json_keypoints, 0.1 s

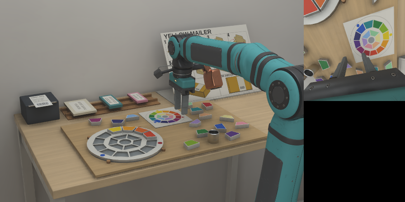R 498 164 67, 0 1 -100, 95 30 0, 44. Camera -981 401 667, 93 -8 -36, -9 -100 0
{"arm": {"points": [498.5, 163.2, 187.0, 467.6, 154.3, 67.1, 528.5, 173.4, 67.0]}}

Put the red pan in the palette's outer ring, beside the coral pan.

{"arm": {"points": [542.2, 122.1, 185.9, 511.1, 129.4, 65.9, 573.0, 114.3, 65.9]}}
